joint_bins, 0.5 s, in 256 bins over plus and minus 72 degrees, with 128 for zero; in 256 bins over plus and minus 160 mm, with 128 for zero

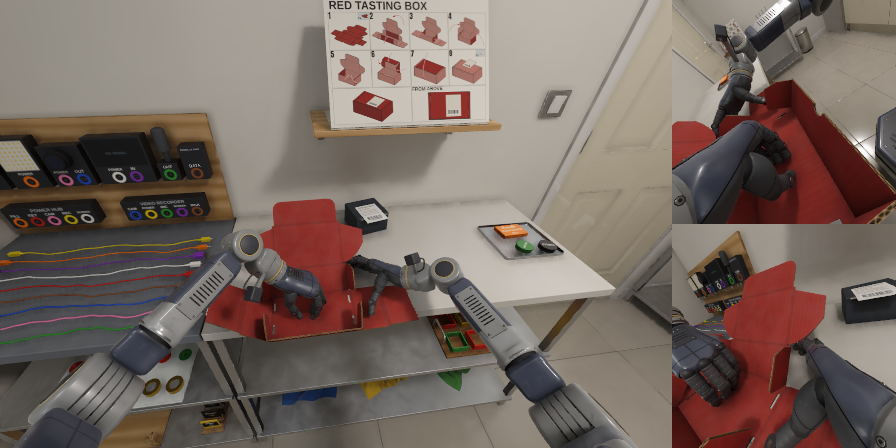R joints 46 47 -65 65 100 -55 -6, 587 -116 843, -16 80 -58, 97 23 6, 96, tips 15 -36 107, 20 130 106, 4 130 108, -13 131 104, -31 125 83. L joints 18 60 -61 63 83 -80 -54, 529 13 836, -8 -1 -100, -2 100 -1, 16, tips 15 -32 123, 21 -63 125, 4 -63 124, -12 -66 122, -28 -68 109. Torso joints 519. Base. Head -7 36. Camera 119 -12 1397, 81 -10 -58, -12 -99 0

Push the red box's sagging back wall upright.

149 101 124 148 127 131 116 255 128 128 128 128 128 128 128 128 128 128 128 128 128 128 128 128 128 128 128 128 128 128 55 128 128 128 128 128 128 128 128 128 128 128 128 128 128 128 128 128 128 128 128 128
